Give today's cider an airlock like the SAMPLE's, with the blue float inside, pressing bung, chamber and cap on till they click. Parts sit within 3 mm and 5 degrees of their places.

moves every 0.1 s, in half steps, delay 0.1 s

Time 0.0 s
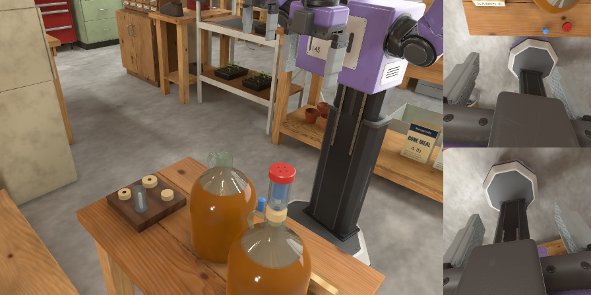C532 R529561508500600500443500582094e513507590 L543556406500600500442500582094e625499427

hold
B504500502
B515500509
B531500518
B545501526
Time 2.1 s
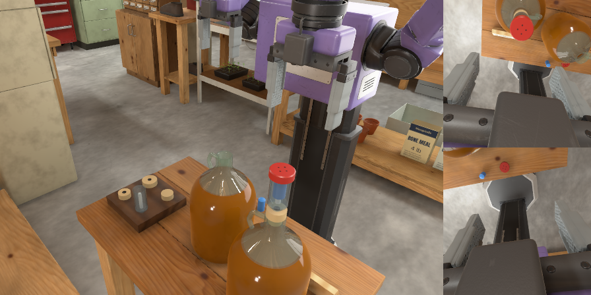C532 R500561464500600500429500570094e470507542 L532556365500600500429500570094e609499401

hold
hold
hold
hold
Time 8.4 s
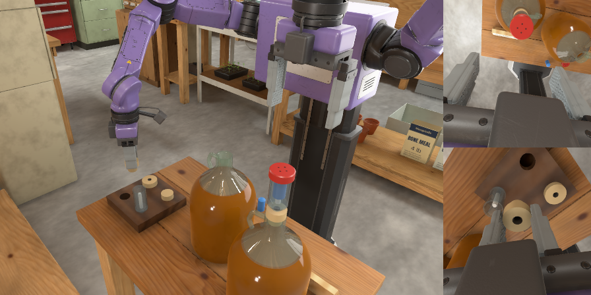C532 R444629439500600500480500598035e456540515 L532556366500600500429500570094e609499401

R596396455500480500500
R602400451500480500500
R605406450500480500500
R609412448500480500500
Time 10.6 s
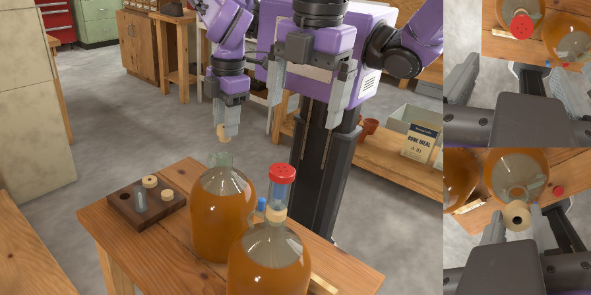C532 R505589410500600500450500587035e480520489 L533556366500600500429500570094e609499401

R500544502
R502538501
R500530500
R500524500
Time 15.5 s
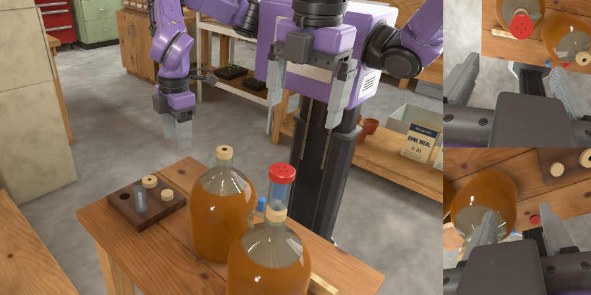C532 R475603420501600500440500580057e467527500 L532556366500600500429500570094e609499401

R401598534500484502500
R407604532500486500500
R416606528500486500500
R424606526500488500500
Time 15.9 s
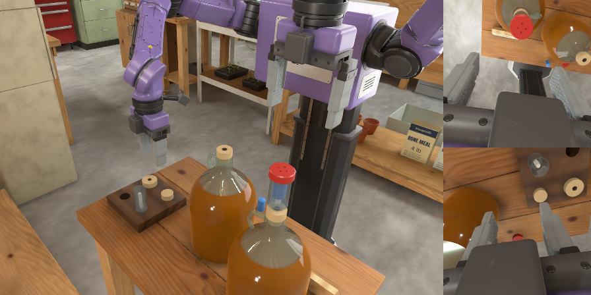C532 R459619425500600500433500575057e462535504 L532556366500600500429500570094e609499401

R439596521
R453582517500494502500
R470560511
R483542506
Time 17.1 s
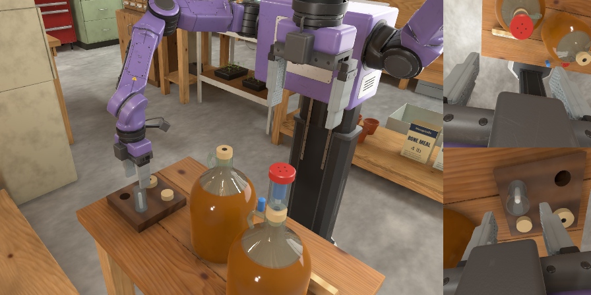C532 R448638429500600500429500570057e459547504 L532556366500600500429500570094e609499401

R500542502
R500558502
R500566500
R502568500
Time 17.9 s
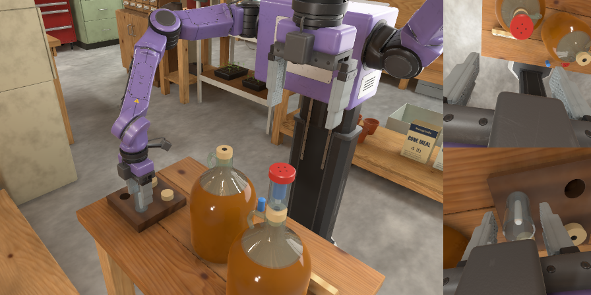C532 R448653429500600500429500570057e460556501 L532556366500600500429500570094e609499401

hold
R500502500
hold
R500500500500500500460
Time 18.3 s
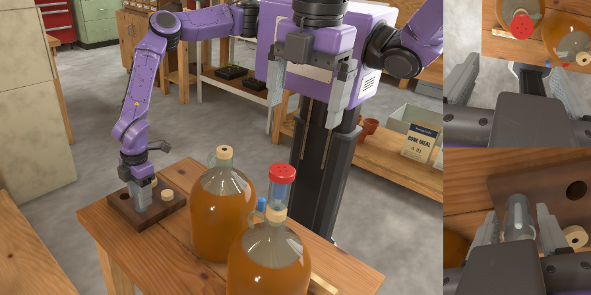C532 R448655429500600500429500570050e461557500 L532556366500600500429500570094e609499401

R500500500500500500460
R500500500500500500490
R500500500500500500490
R500500500500500500490
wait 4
R500480502
R500458500
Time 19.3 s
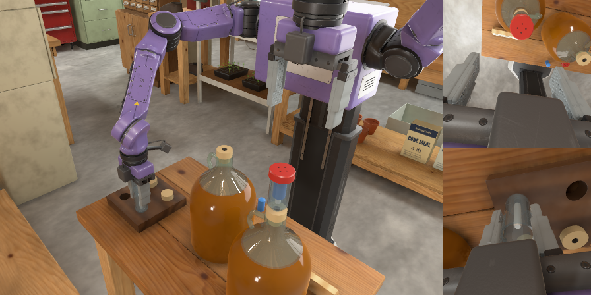C532 R448655429500600500429500570035e461557500 L532556366500600500429500570094e609499401

R502422500e493446514
R508394498e494430518
R519372495e496420519
R533362490e502418518
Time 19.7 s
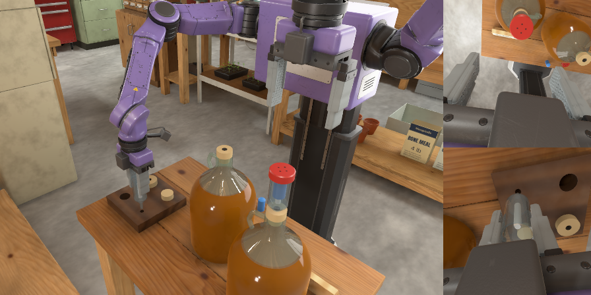C532 R449642429500600500429500570035e460551502 L532556366500600500429500570094e609499401

R544360486e509418512
R555362481
R565366479
R573368477
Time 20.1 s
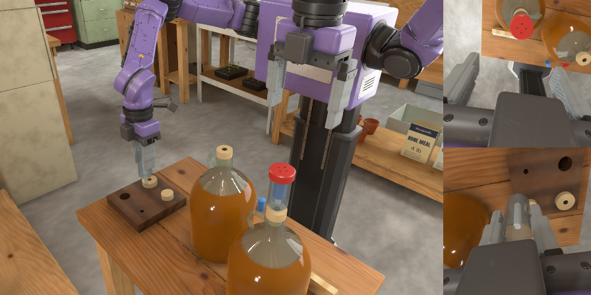C532 R456620426500600500429500570035e460538505 L532556366500600500429500570094e609499401

R578374473
R584378472
R592384470
R597390469
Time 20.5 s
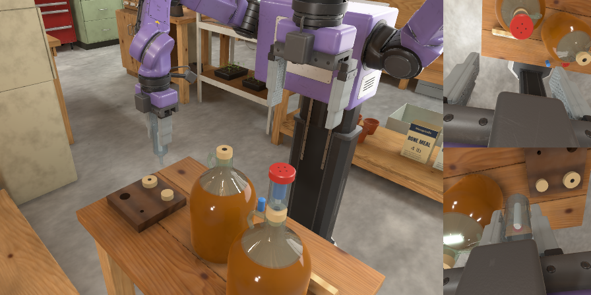C532 R468600422500600500429500571035e465527504 L532556366500600500429500570094e609499401

R603396465
R609402464
R612414461
R612426461
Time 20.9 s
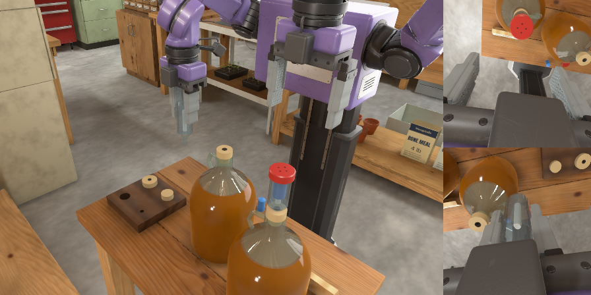C532 R484584417500600500429500570035e472519500 L532556366500600500429500570094e609499401

R603444465
R590458471
R567476478
R546486485
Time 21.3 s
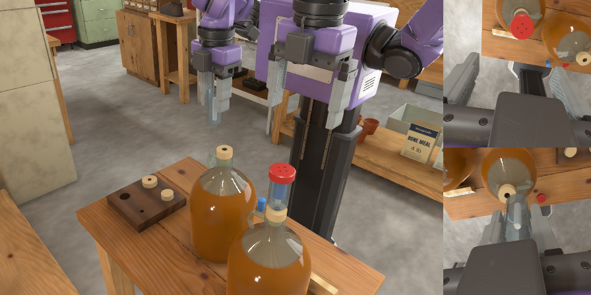C532 R500575411500600500429500570035e480515493 L533556366500600500429500570094e609499401

R525494492
hold
hold
hold
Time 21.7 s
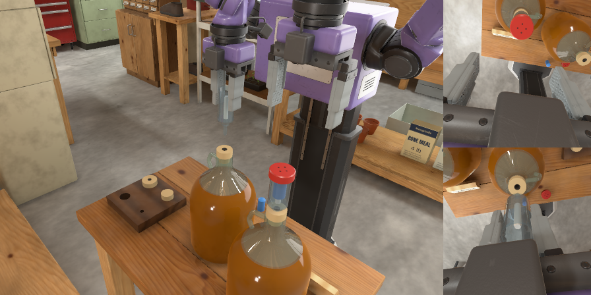C532 R505573410500600500429500570035e483514491 L532556366500600500429500570094e609499401

hold
R500512500
R500524500
R498536500
R498538500
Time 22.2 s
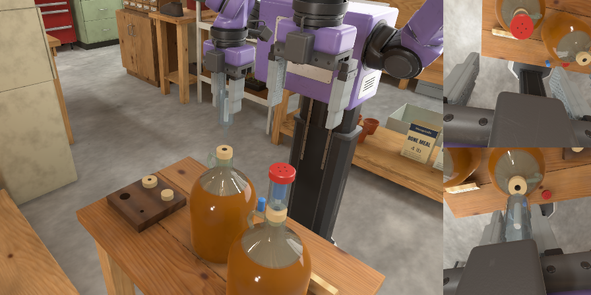C532 R505575410500600500429500570035e483515490 L533556366500600500429500570094e609499401

R500534500
R500526502
R500518500
R500514500
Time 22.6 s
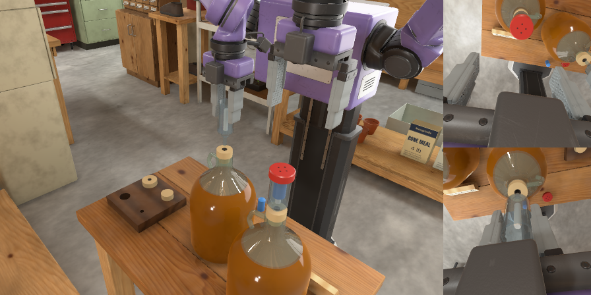C532 R505581410500600500429500570035e482517490 L532556366500600500429500570094e609499401

R500512500
R500512500
R500512500
R500510500
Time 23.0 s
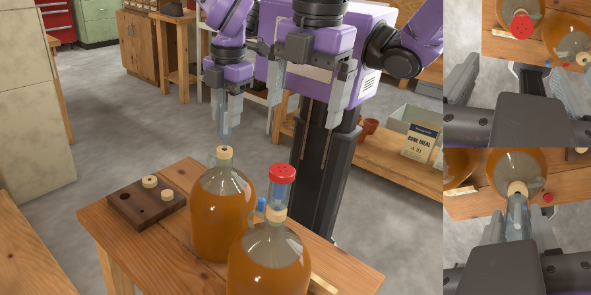C532 R505583410500600500429500570035e481518489 L532556366500600500429500570094e609499401

hold
R500504502
hold
hold
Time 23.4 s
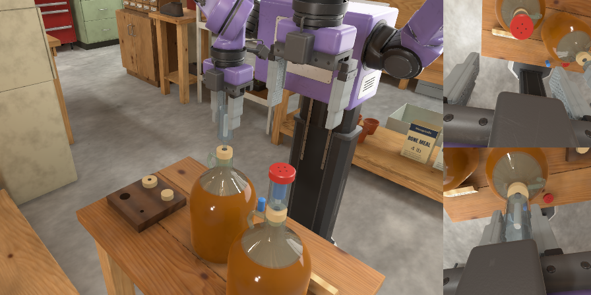C532 R505584410500600500429500570035e481518489 L532556366500600500429500570094e609499401

hold
R500506500
R500514500
R500520500
R500524500
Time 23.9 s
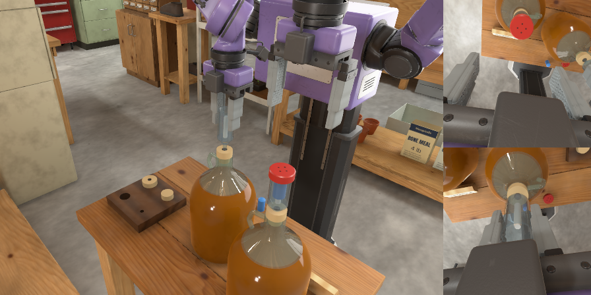C532 R505585410500600500429500570035e481519489 L533556366500600500429500570094e609499401

R500524500
R500524500
R500524500e500504498
R500522500
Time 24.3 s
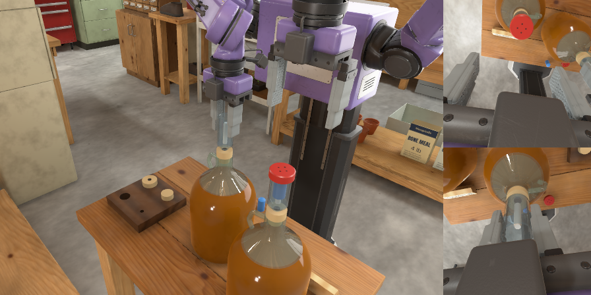C532 R505589410500600500429500570035e480520489 L532556366500600500429500570094e609499401

R500524500
R500528500
hold
hold
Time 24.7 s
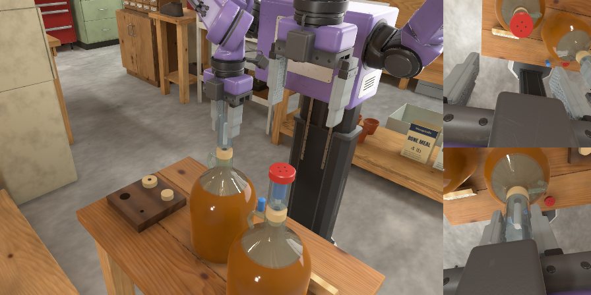C532 R505589410500600499429500571035e480520489 L533556366500600500429500570094e609499401

R500528498
hold
hold
R500516498
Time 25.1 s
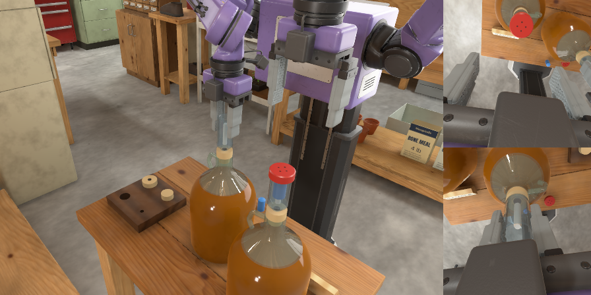C532 R505589410500600500429500571035e480520489 L533556366500600500429500570094e609499401

R501506498
R501500498
R501496498
hold
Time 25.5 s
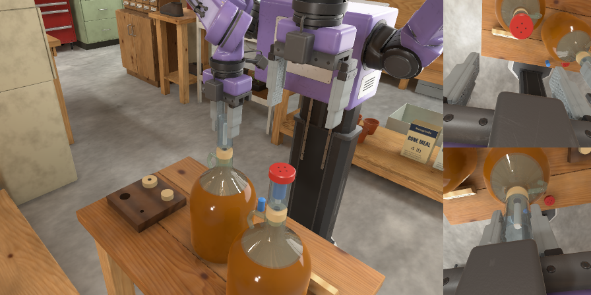C532 R505589410500600500429500571035e480520489 L532556366500600500429500570094e609499401

hold
hold
R502498500500500502521
hold
R502500500
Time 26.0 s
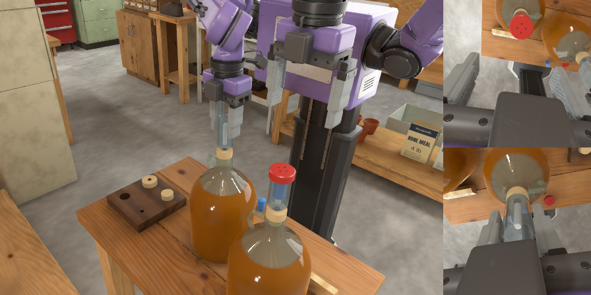C532 R505589410500600500429500571054e480520489 L532556366500600500429500570094e609499401

R500502500
hold
hold
hold
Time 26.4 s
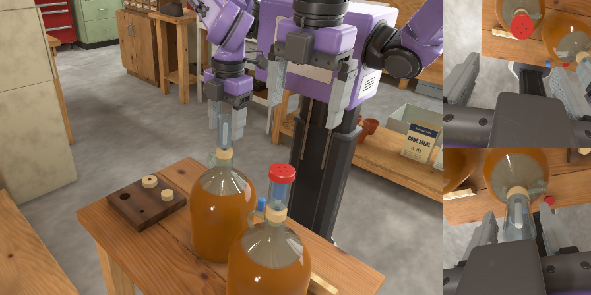C532 R505589410500600500429500571056e481520489 L533556366500600500429500570094e609499401

R500500500
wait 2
R500480500
R500460500
R500436502
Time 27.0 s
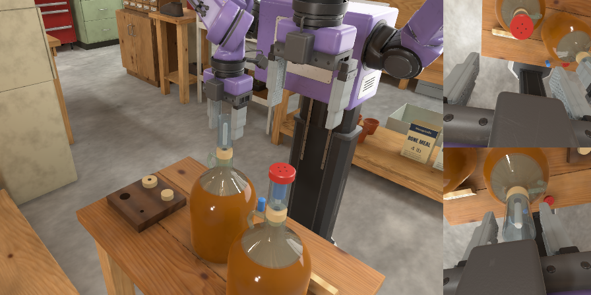C532 R505588410500600500429499571056e481520489 L532556366500600500429500570094e609499401

R505428505500498500490
R517448519
R531482534500496500500
R545526551500494500500
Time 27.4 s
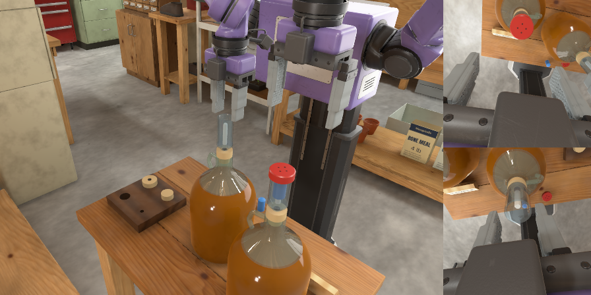C532 R506578411499600500429500570046e482515490 L533556366500600500429500570094e609499401

R555560561498490500500
R561586566498486500500
R561602568498484500500
R561612568498484500500e482524500
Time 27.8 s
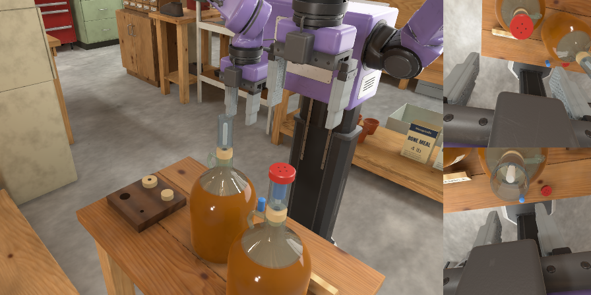C532 R514588420499600499425500566046e479515494 L532556366500600500429500570094e609499401

R559616566498482500500
R556620563496482501500
R553622557496482501500
R547628553496482501500
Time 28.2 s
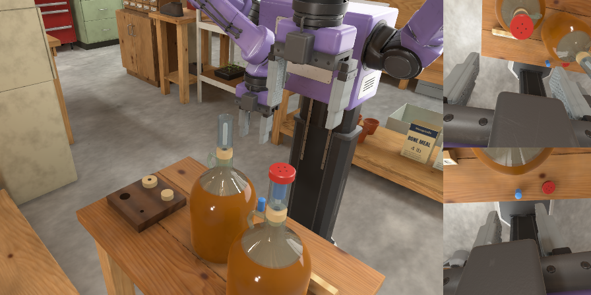C532 R524606430498600497419500559046e476520493 L533556366500600500429500570094e609499401

R544630549498482500500
R539634542499482502500
R535634537497482503500
R528634530496484501500
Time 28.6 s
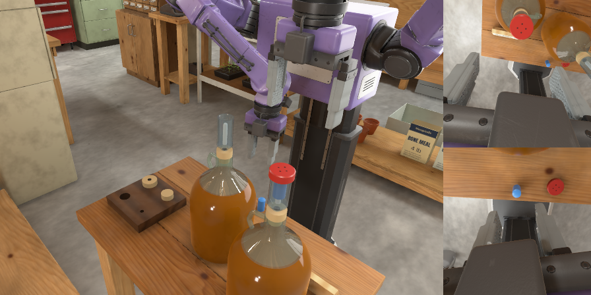C532 R530627438497600496414500550046e477528487 L532556366500600500429500570094e609499401

R522628524496486501500
R514614517498490500500
R509596510498492500500
R504570507
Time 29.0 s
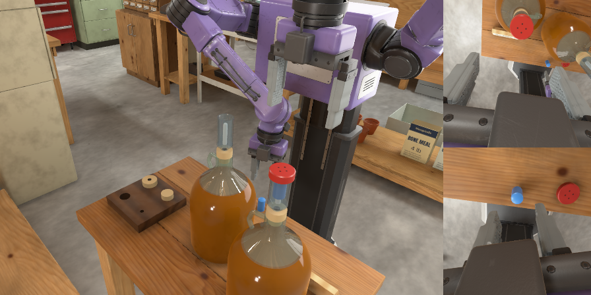C532 R534648441497600494410500544046e480539480 L532556366500600500429500570094e609499401

R501548504498496500500
R500526502
hold
hold
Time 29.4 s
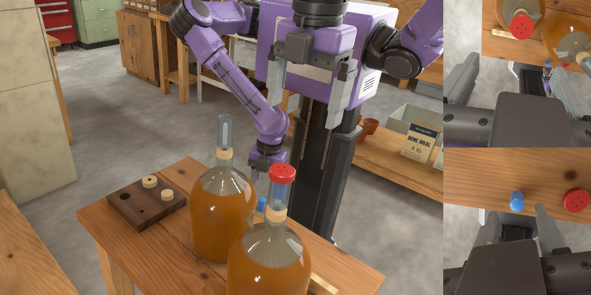C532 R534655442497600493409500542046e482545477 L532556366500600500429500570094e609499401

hold
hold
R500514500
R502528501
R500544500
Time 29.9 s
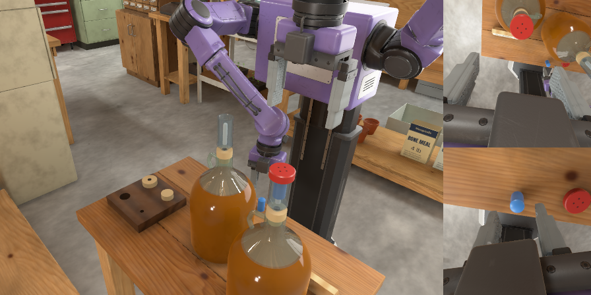C532 R534657442497600493409500542046e482545477 L533556366500600500429500570094e609499401

R500548498
R500540498
R500530500500500500492
R500516500
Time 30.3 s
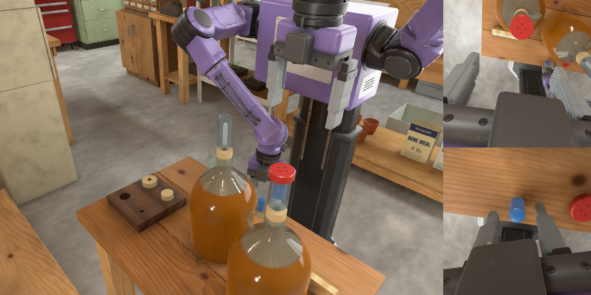C532 R534664442497600494409500542045e483550475 L532556366500600500429500570094e609499401

R500510500
hold
hold
hold
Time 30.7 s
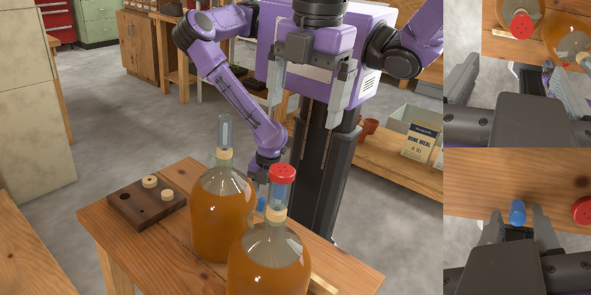C532 R534665442497600493409500542038e484552475 L532556366500600500429500570094e609499401

R500500500500500500478
hold
hold
hold
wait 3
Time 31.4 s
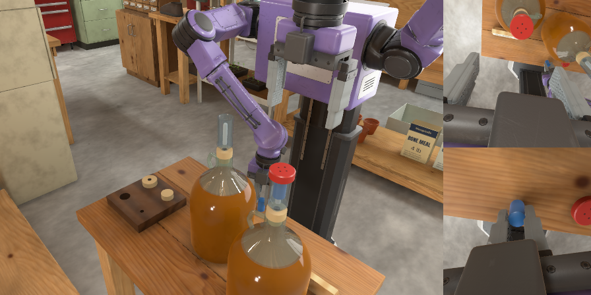C532 R534665442497600493409500542021e484552475 L532556366500600500429500570094e609499401

hold
R500480500500500500494
R498456500
R492422500
R485394499
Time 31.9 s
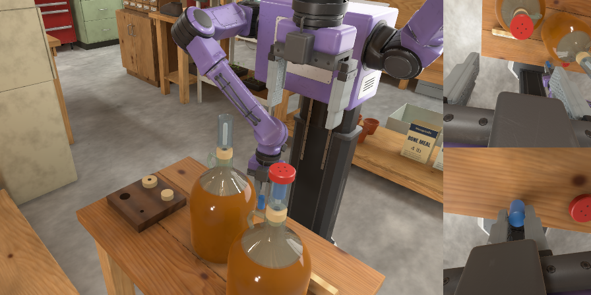C532 R534662442497600493409500542021e483550475 L532556366500600500429500570094e609499401

R477374499502502500500
R471362499
R465358498502504500500
R462356495
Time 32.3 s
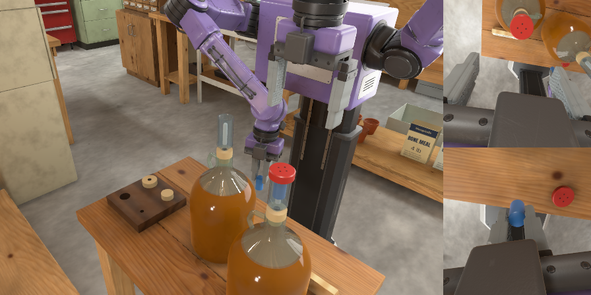C532 R531642441497600493409500542021e479537481 L533556366500600500429500570094e609499401

R459356493500504500500
R458356489500504500500
R456356486
R455358484502504500500
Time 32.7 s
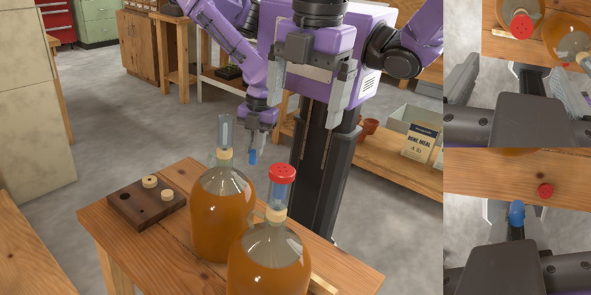C532 R524619440497600493410500545021e474524493 L532556366500600500429500570094e609499401

R454358478502504500500
R455360474502504500500
R453360466500504500500
R454364462500504500500
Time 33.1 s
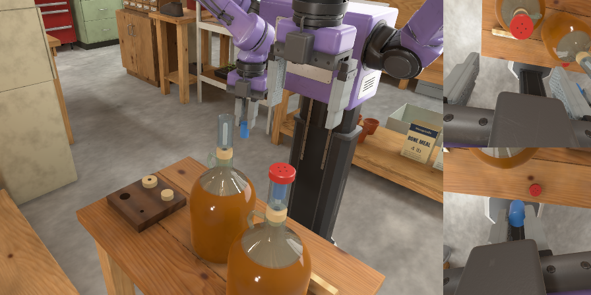C532 R517597437497600494411500546021e472515503 L532556366500600500429500570094e609499401

R454366451500504502500
R455372441
R458386426500504500500
R465404412
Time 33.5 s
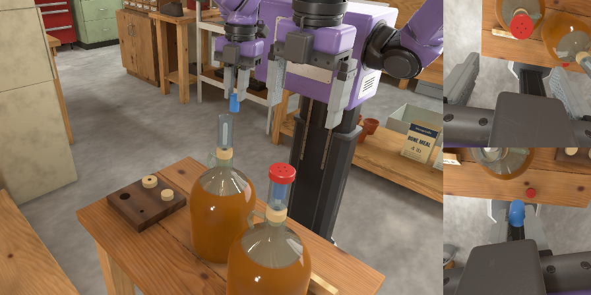C532 R509576429497600494412500548021e475509507 L532556366500600500429500570094e609499401

R474434407500502500500
R484462413
R492486432
R497500453
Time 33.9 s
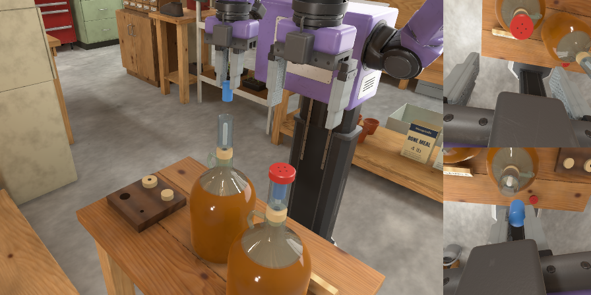C532 R505565415497600495413500549021e482508499 L532556366500600500429500570094e609499401

R500504473
hold
hold
R500500500
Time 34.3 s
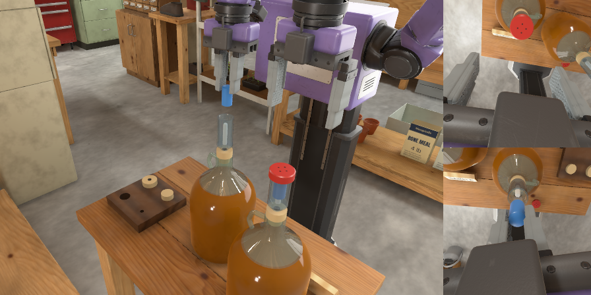C532 R505565410497600494413500549021e485509494 L532556366500600500429500570094e609499401

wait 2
R498514500
R498528500
R498536499
R498532499
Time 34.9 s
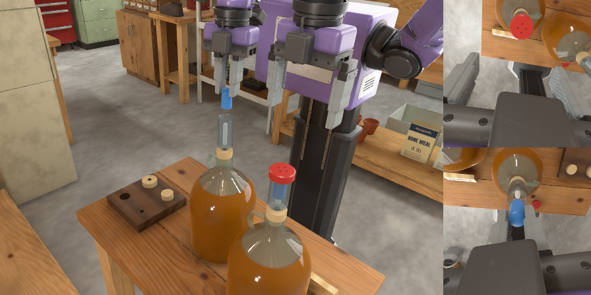C532 R505568410497600494413500549021e484510494 L533556366500600500429500570094e609499401

R498528499e498504499
R500528500
R500532502
R502534501
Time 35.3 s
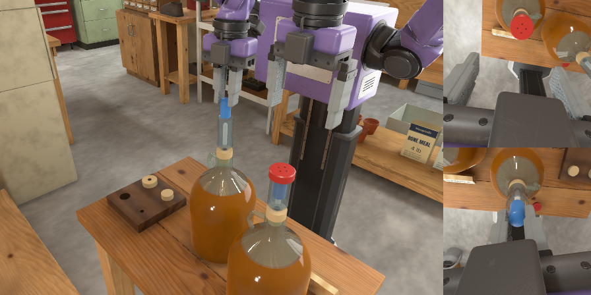C532 R505572410497600494413500549021e483511493 L532556366500600500429500570094e609499401

R500534500
R500530500
R500522500
R500514500
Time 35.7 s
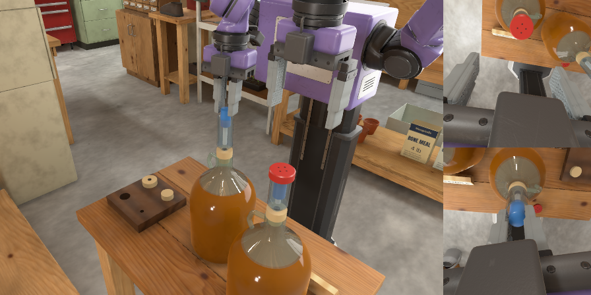C532 R505578410497600494413500549021e482513493 L532556366500600500429500570094e609499401

R500508500
hold
hold
hold
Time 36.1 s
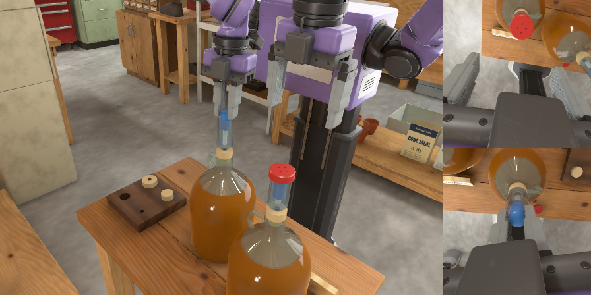C532 R505579410497600494413500549021e482514492 L532556366500600500429500570094e609499401

hold
R500500502500502500511
hold
hold
hold
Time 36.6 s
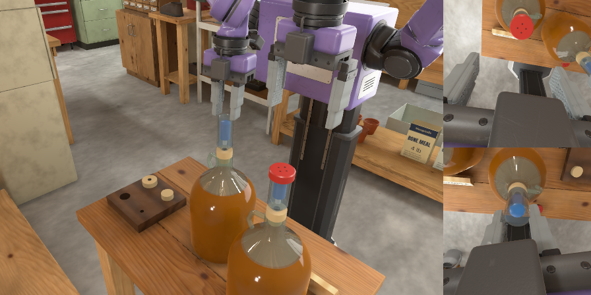C532 R505579410497600494413500550032e482514493 L533556366500600500429500570094e609499401

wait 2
R500480500
R501464504500500500534
R505460521
R509474545
